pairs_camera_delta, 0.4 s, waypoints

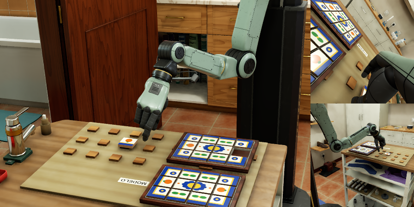R -16 87 1651, -20 87 45, -33 37 -87, 37, tips 19 17 148, 19 95 150, 8 52 89, -13 48 80. Camera 790, -5 -92 -39

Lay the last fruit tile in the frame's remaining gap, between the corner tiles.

position x=-71 y=+12 z=+15 rotation rx=+2.8 ry=-4.0 rz=+9.3 grip=+1 thumb thumb_x=+0 thumb_y=+0 thumb_z=+0 index index_x=+0 index_y=+0 index_z=+0 middle middle_x=+0 middle_y=+0 middle_z=+0 ring ring_x=+0 ring_y=+0 ring_z=+0
